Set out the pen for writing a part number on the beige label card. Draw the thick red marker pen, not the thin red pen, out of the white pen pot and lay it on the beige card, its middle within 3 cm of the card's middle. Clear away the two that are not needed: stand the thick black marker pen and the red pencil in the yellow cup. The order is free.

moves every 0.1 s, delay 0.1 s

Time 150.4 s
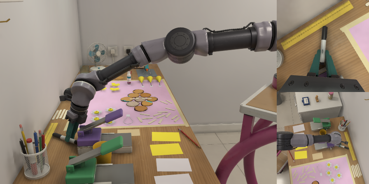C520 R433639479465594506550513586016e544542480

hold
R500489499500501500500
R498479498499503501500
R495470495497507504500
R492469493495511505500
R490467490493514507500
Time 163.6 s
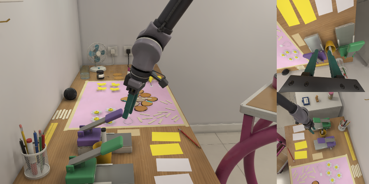C520 R500597451471595514459501409032e577460429

R547516521504519504500
R548517523504520504500
R549518522504520503500
R549519523504519503500
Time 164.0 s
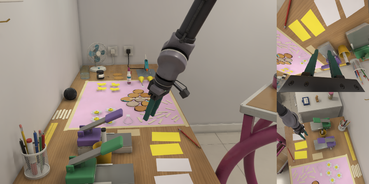C520 R517604458471592525438502421032e580461422

R550520522505519502500
R550520523505519502500
R549520521505519502500
R549520522505519502500
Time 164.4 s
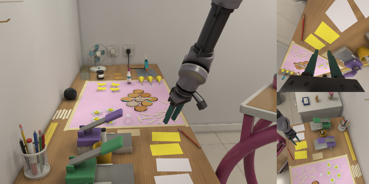C520 R537612468476590538419503441032e581467413

R547519520505518501500
R543517518504517500500
R533513514503513500500
R523508510503509500500
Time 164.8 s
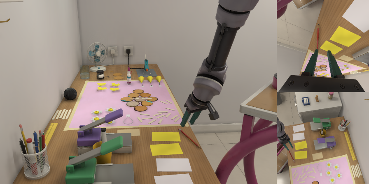C520 R556620475486587548407505463032e578476406

R512504505
R505501501
hold
hold
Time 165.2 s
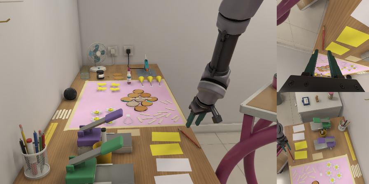C520 R560622477489586550405506469032e577480404

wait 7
R502510500499501501500
R503520500499501502500
R503527499498500503500
R504527497498499503500
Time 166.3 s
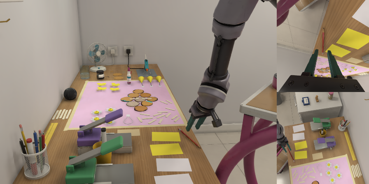C520 R560627477487586550405504469032e573482407

R503524498498500503500
R502519498
R501515498
R501513499
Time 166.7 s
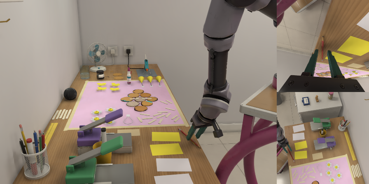C520 R561637477485586548405500469032e565490413

R501508500
hold
hold
R501499499500500500468
hold
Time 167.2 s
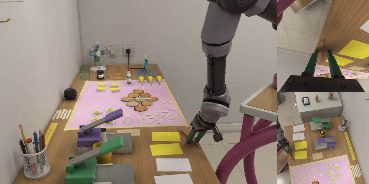C520 R561640477485586548405500469032e563494414

hold
hold
hold
hold
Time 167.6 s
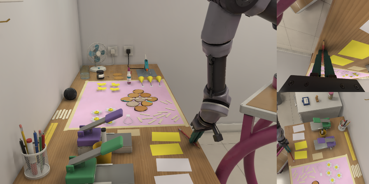C520 R561640476485586548405500469007e563494414

hold
hold
R499490500500500501500
R496479500499502502500
R489468500498505506500
